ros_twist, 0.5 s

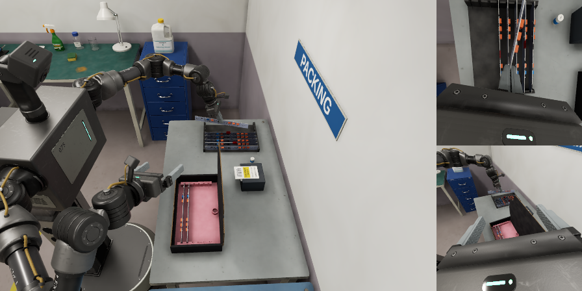R 471 -121 481, 31 89 -34, 94 -22 27, 110. L 606 513 141, 41 -4 -91, -12 -99 -1, 0. Base. Camera 664 -607 1086, -4 70 -71, 100 8 2

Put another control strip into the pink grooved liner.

right_twist: {linear: {x: 0.000, y: 0.000, z: 0.000}, angular: {x: 0.00, y: 0.00, z: 0.00}}
right_gripper: {position: 0.110}
left_twist: {linear: {x: -0.161, y: -0.164, z: 0.050}, angular: {x: -0.01, y: 0.01, z: -0.68}}
left_gripper: {position: 0.000}
cmd_vel: {linear: {x: 0.000, y: 0.000}, angular: {z: 0.000}}
